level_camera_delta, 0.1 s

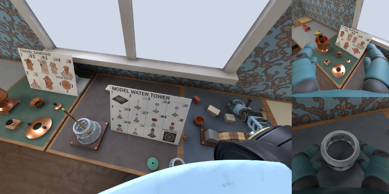R 633 694 423, 36 62 70, 89 0 -46, 67, tips 19 -41 131, 19 41 132, -19 44 131, -19 -41 131. L -605 213 170, -43 38 82, 88 0 47, 112, tips 19 66 131, 19 -66 131, -19 -66 131, -19 66 131. Base. Head -18 54. Camera 723, 0 81 59, 100 0 0

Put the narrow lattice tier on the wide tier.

R496476500500500500485t500505500i500490500m500488500r500511500 L500500501i500500500m500500500r500500500 B500500500 E500500
